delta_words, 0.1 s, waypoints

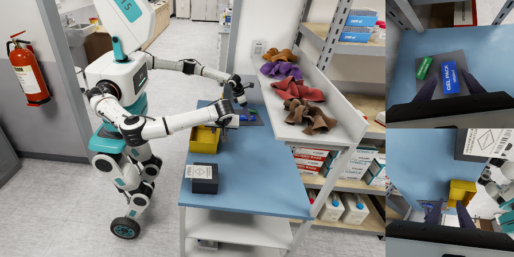R 132 596 815, 7 78 62, -99 0 11, 41. L 371 762 1220, 46 89 1, 1 0 -100, 74. Base. Camera 1621, 1 58 81, 100 -2 0

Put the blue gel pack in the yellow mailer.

R right 0 tipaway 0 L down 10 ccw 1 B500500500
